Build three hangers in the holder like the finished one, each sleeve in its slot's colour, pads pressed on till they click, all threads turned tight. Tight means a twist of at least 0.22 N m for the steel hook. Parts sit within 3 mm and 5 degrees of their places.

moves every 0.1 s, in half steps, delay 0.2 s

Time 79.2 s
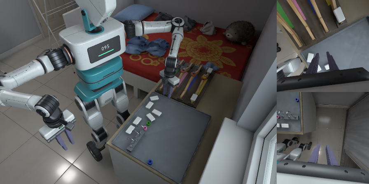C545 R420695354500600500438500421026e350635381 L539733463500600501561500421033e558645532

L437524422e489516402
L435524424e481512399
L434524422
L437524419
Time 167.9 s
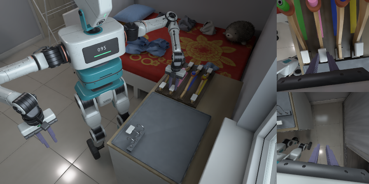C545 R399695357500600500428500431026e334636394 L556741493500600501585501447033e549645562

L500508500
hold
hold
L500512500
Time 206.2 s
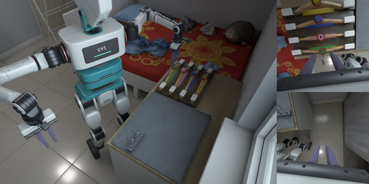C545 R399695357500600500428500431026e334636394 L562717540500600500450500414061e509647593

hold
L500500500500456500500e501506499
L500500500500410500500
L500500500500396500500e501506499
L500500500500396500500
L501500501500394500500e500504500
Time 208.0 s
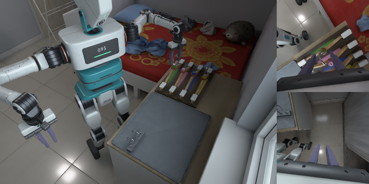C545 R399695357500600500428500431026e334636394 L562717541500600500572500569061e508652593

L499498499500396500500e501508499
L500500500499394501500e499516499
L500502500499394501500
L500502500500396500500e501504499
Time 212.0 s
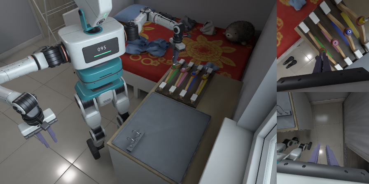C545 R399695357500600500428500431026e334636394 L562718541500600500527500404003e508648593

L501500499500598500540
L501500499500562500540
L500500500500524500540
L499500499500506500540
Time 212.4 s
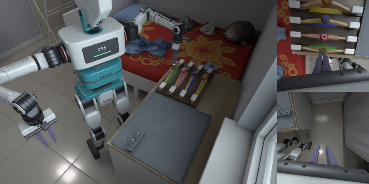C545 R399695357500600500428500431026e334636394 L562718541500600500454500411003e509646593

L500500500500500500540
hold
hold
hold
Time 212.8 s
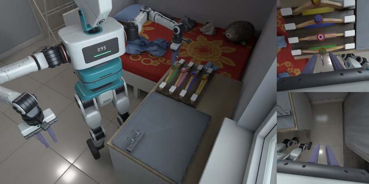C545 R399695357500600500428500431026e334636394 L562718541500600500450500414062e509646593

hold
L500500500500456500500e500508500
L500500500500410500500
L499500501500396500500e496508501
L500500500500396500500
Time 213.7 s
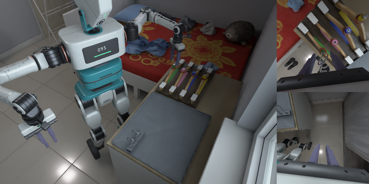C545 R399695357500600500428500431026e334636394 L562718541500600500558500419062e508648593

L500502500500394500500e500506500
L500500500500394500500
L500498500500396500500e501506499
L500500500499396501500
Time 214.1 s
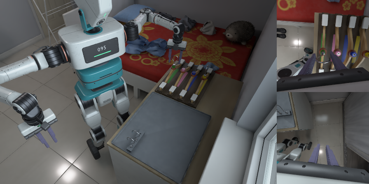C545 R399695357500600500428500431026e334636394 L562718541500600500599500486062e508650593

L500502500499396501500e501508499
L500500500500394500500e503510497
L500498500500394500500
L500500500500396500500e497510500
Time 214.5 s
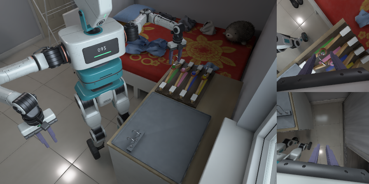C545 R399695357500600500428500431026e334636394 L562718541500600500585500553062e508651593

L500502500500396500500
L500500500499396501500e503506497
L500500500499396501500e503508497
L500500500500394500500e499512499
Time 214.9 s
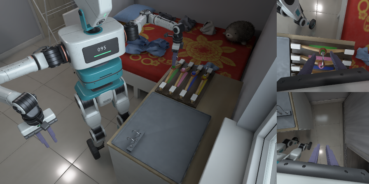C545 R399695357500600500428500431026e334636394 L562718541500600500510500599062e508653593

L500500500500394500500
L500500500500396500500e503508497
L499500499500396500500
L499500499500394500500e497514500
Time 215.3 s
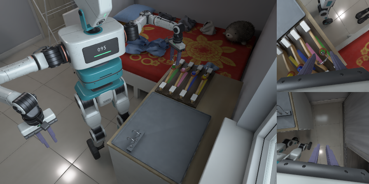C545 R399695357500600500428500431026e334636394 L562718541500600500435500576062e508655592

L500500500499394501500
L501500501499396501500e499512499
L500500500500396500500
L500500500500402500460e499510499
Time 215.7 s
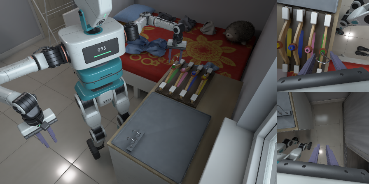C545 R399695357500600500428500431026e334636394 L562718541500600500400500505062e508657592

L500500500500438500460
L500500500500484500460
L500500500500538500500
L500500500500580500460e503492500
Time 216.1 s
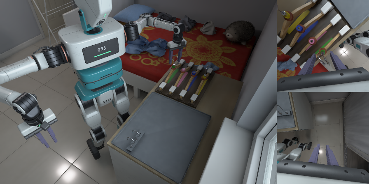C545 R399695357500600500428500431026e334636394 L562718541500600500408500460056e508658592

L500500500500598500465
L501500499500600500500e500492503
L500500500500600500500
L500500500500600500500e497496503
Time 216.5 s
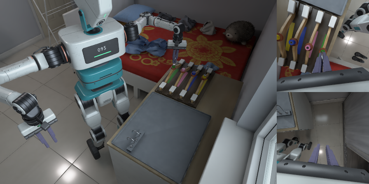C545 R399695357500600500428500431026e334636394 L562718541500600500402500518004e508656592

L500500500500600500500
L500500500500602500500e497494503
L500500500500602500500
L500500500500600500500e501492501
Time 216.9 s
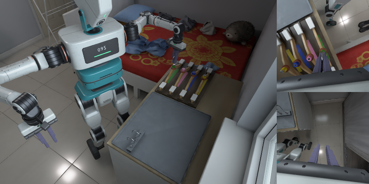C545 R399695357500600500428500431026e334636394 L562718541500600500450500587003e508654592

L500500500500600500500
L500500500499600499500e496494501
L501500499499600499500
L501500499500600500500e503494500
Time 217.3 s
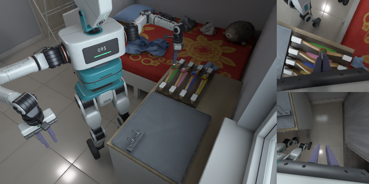C545 R399695357500600500428500431026e334636394 L562718541500600500515500599003e508653593

L501500499500602500500
L499500499499602499500e496498501
L499500499499600499500
L499500499500600500500e499498501
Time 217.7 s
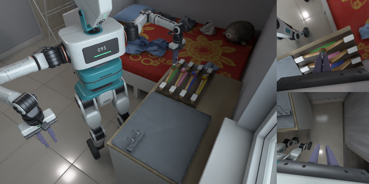C545 R399695357500600500428500431026e334636394 L562718541500600500580500560003e509651593

L500500497500600500500
L499500499500596500500e499494501
L499500499500580500500
L499500499500560500500
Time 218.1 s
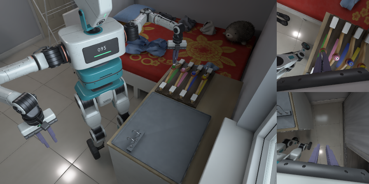C545 R399695357500600500428500431026e334636394 L562718541500600500598500480003e508649593

L499500499500544500500e501502499
L499500499500534500500
L499500499500520500500
L499500499500510500500
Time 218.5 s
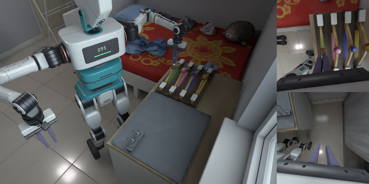C545 R399695357500600500428500431026e334636394 L562718541500600500585500447003e508649593

hold
hold
L499500499500502500540
L499500499500500500500
hold
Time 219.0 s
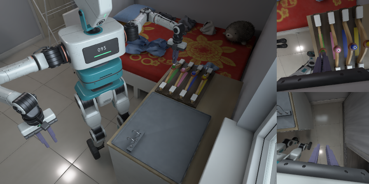C545 R399695357500600500428500431026e334636394 L562718541500600500583500445004e508649593

hold
hold
hold
hold
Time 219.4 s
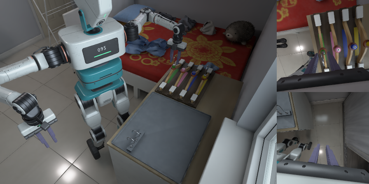C545 R399695357500600500428500431026e334636394 L562718540500600500583500445044e508649593

hold
L500478500
L500454500
L500440500
L499440499e504502499
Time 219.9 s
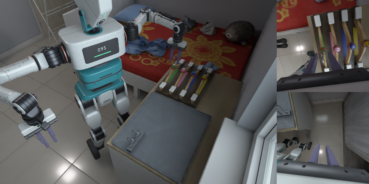C545 R399695357500600500428500431026e334636394 L562713540500600500583500445044e508648593

L493458484499494501500e514504495
Re500504500 L487480463499488501500
L482494435501482501500e544496483
L482500412500476500500e564496472
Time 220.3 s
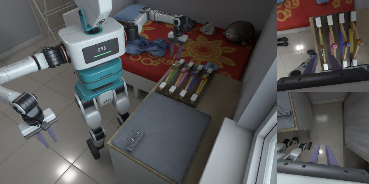C545 R399695357500600500428500431026e334636394 L561704538500600500585500447044e510648593

L486508402500474500500e577494462
L489510399500472500500e586494448
L494508395499472501500
L497510395499472501476
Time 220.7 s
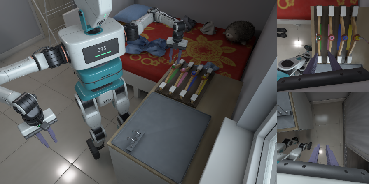C545 R399695357500600500428500431026e334636394 L558705516500600501594500466044e528646584

L498512397499474501500
L496512398499474499500
L494510398499472499500
L491510398497472500500
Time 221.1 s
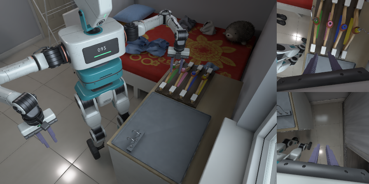C545 R399695357500600500428500431026e334636394 L557707495500600501599501483040e542644571

L485512398499472501500
L481512399500472500500
Re500500500 L474512400499472499500e533496402
L465512403497470500500e523494403
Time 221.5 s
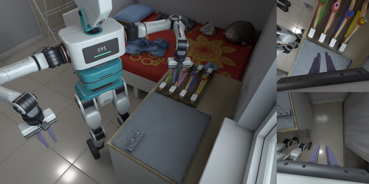C545 R399695357500600500428500431026e334636394 L554710470500600501600500507020e558645544

L458512407497470500500
L449514413500472500500
L442514417499472499500
L437514419497472500500
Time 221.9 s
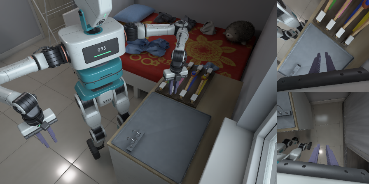C545 R399695357500600500428500431026e334636393 L545713449500600501596500529020e562644521

L432514424499472501500e489500408
L428512428499472501500
L424512432499472499500
L421512435499472499500
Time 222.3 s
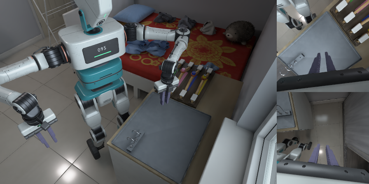C545 R399695357500600500428500431026e334636394 L530716431500600501587500549020e560645500

L421512435499474501500
L421514435499474501500
L422514433499474501500
L424512432497474500500e445506422
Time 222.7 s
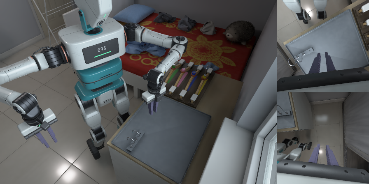C545 R399695357500600500428500431026e334636393 L512719417500600501575499566020e552648480

L427512429497472500500e438500424
L434512428499474501500
L452512438499478501500
L468510453497484500500
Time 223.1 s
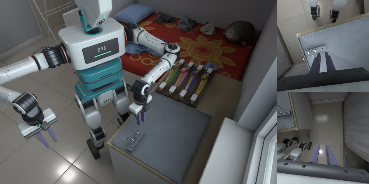C545 R399695357500600500428500431026e334636393 L496722401500600501559499580020e538649463

L485504473497492500500
hold
hold
L501500501500500500500
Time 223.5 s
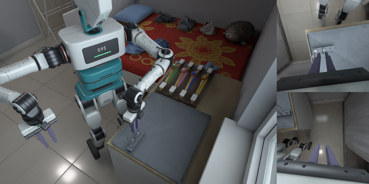C545 R399695357500600500428500431026e334636393 L492723394500600500553500585020e532651457

hold
L500504500
L501518499500502500500
L501532499500504500500
L500542500
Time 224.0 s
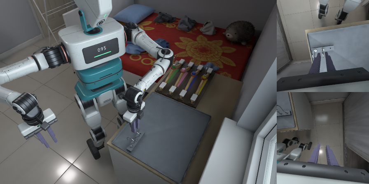C545 R399695357500600500428500431026e334636393 L492724394500600500553500585020e532651458

L500546500
L500548500
L503548500
L500544500
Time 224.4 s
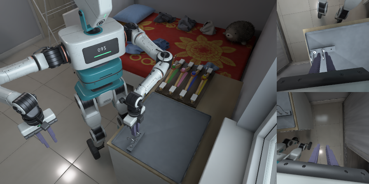C545 R399695357500600500428500431026e334636393 L492732394500600500554500584020e531655458

L500536500
L500520500e497504500
L500508500
hold
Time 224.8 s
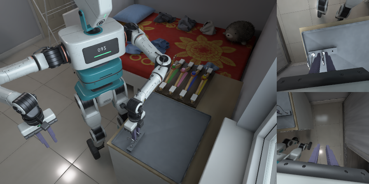C545 R399695357500600500428500431026e334636393 L492742394500600500554500584020e530661458

hold
L500498500500500500480
hold
hold
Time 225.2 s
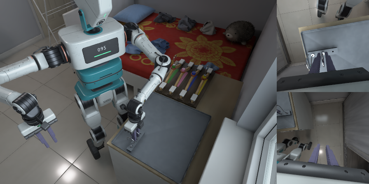C545 R399695357500600500428500431026e334636394 L492743394500600500554500584020e529660458

hold
hold
hold
hold
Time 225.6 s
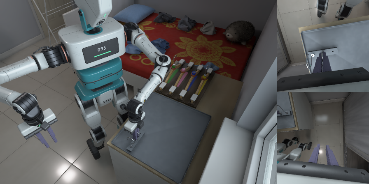C545 R399695357500600500428500431026e334636394 L492742394500600500554500584003e529660458

hold
L500486500
L501472501500502500500
L508472511500504500500
L519476529500508500500
L536478552500514500500
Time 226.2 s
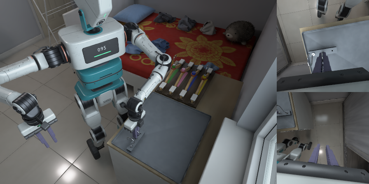C545 R399695357500600500428500431026e334636394 L492739395500600500555500583003e530659458

L551476570500520500500e567480558
L561476580501524501500e569476569
L563480583503524500500
L566482583503524500500
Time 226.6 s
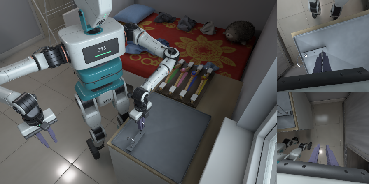C545 R399695357500600500428500431026e334636394 L503733409500600499567501574003e545654471

L566482583503526500500
L568482582503526500500
L566484583501524499500e536482593
L563484583501524499500e530480598
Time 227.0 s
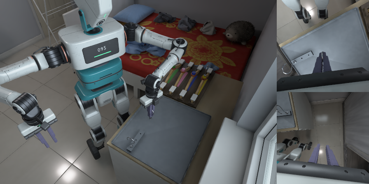C545 R399695357500600500428500431026e334636394 L518729428500600499580501560003e557651492

L563484583503526500500e523484602
L565486585503526500500e515486605
L562484585501524499500e506488608
L559484588501524499500e498486607
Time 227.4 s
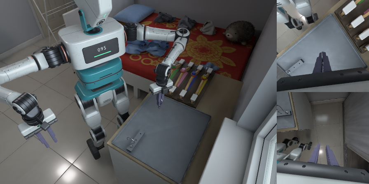C545 R399695357500600500428500431026e334636394 L532725447500600500590501543003e562647515

L558486589501526499500
L556486587500526500500
L555486589503524500500
L553486590503524500500
